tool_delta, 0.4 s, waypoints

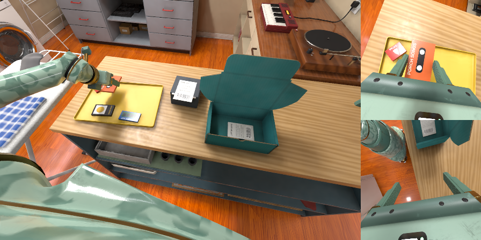R 445 298 197, -22 97 4, 19 0 98, 110. L -308 467 513, 7 81 58, 99 1 -14, 63. Base. Head 22 56. Camera 1384, 0 83 56, 100 0 0

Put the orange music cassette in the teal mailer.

R500500500 L466637446471500540496 B500500500
